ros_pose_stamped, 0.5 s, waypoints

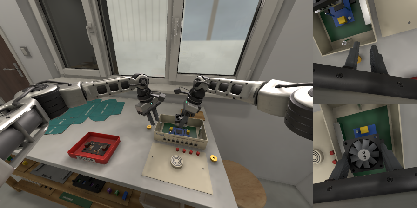R 580 -2 97, -1 30 -95, 100 1 0, 59. L 529 128 107, 5 -28 -96, -85 49 -19, 23. Base. Camera 128 22 427, 85 21 -48, 24 -97 0
right_pose: {position: {x: 0.5797, y: -0.0021, z: 0.0970}, orientation: {x: -0.696, y: -0.701, z: -0.107, w: 0.111}}
right_gripper: {position: 0.0593}
left_pose: {position: {x: 0.5293, y: 0.1280, z: 0.1071}, orientation: {x: 0.487, y: -0.861, z: 0.136, w: 0.046}}
left_gripper: {position: 0.0229}
base: {forward: 0.0000, left: 0.0000, turn_left: 0.000}

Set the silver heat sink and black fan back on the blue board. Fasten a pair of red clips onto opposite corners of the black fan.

right_pose: {position: {x: 0.5830, y: -0.0012, z: 0.0848}, orientation: {x: -0.696, y: -0.701, z: -0.108, w: 0.109}}
right_gripper: {position: 0.0468}
left_pose: {position: {x: 0.5224, y: 0.1402, z: 0.1068}, orientation: {x: 0.699, y: -0.697, z: 0.113, w: 0.111}}
